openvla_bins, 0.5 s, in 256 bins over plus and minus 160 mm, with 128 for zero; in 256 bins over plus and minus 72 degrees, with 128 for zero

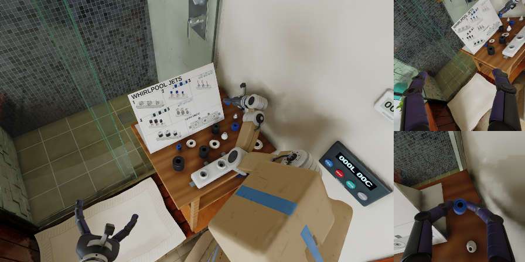R 168 -162 1295, -40 -18 90, 92 -5 40, 23, tips 0 -18 146, 0 21 146. L -236 214 661, -13 -44 89, 89 35 30, 126, tips 0 75 146, 0 -74 147. Base. Camera 1036, 3 -57 -82

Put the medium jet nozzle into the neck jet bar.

124 173 82 142 142 115 17 128 128 128 128 128 128 127 129 128 128 128 128 255 128 128 128 128 128 128 128 128 128
